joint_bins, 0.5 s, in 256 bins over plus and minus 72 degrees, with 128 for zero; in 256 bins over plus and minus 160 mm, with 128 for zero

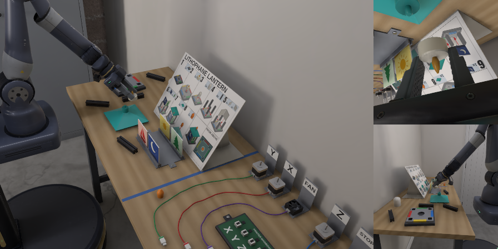R joints -1 20 121 -86 24 -66, 474 -80 123, 58 -39 -72, 57 82 1, 35. Torso joints 474. Base. Camera 71 -1211 850, 41 69 -59, 88 -48 5

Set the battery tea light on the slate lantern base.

102 137 120 130 125 122 62 128 128 128 128
